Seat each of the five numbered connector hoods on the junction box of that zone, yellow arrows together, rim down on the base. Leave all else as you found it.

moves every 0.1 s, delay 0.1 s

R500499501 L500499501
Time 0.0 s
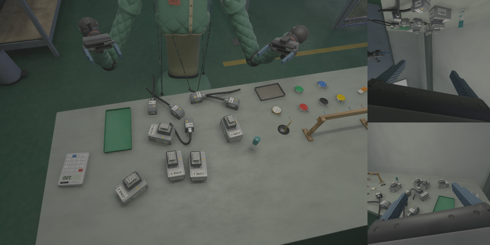C558 R414651424551510415417483448110e363752533 L591662436426507433563474427110e620757548

L497498501500500498500
L494497500500500496500
L489495498500499492500
L484493497501499487500
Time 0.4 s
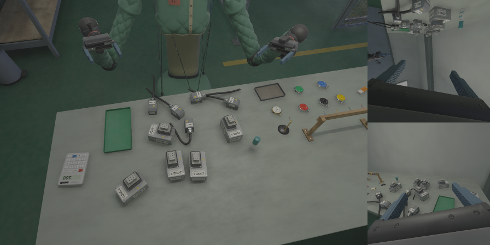C558 R414651424551510415417483448110e363752533 L589661435427512433562470427110e623755547

L479492496501499484500
L477491495501499482491
L476491495502500481500
L476490496502500481492e534463470
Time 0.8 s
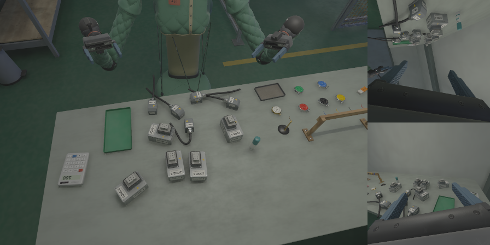C558 R414651424551510415417483448110e363752533 L580658432433531433553457427101e638743540

L476490496502501480500e532460467
L476491496502501480492
L476491496502502481500
R499499502 L476491496502502481491
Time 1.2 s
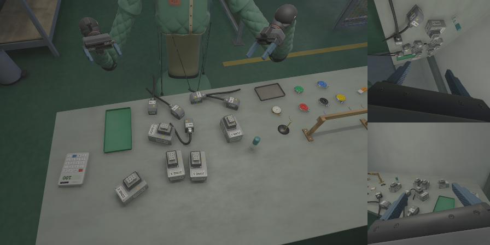C558 R414651424551510415417483448110e363752533 L569655430444551435538446425085e651725526

L475492495502503481500
L474493494502503481492
L472494494503504481500
L471496493503504481500e487469446
